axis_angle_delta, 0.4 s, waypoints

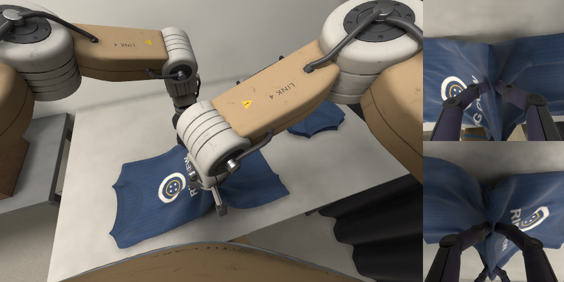R 286 14 128, 23 7 -97, -30 95 0, 0, tips 0 -9 144, 0 7 143. L 421 57 127, -6 -6 -100, 30 -95 4, 1, tips 0 9 144, 0 -9 144. Base. Head 0 54. Camera 92 0 608, 58 0 -81, 0 -100 0

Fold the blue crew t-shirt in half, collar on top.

right position: 0.1 0.0 0.4; rotation: -0.74 0.65 -0.14 0.2; thumb: 0.0 2.5 -1.5; index: 0.0 -3.4 -2.4
left position: 0.0 0.0 0.4; rotation: 0.05 0.91 -0.40 0.2; gripper: 0.0; thumb: 0.0 -2.6 -1.6; index: 0.0 3.6 -2.5
base: 0.0 0.0 0.0
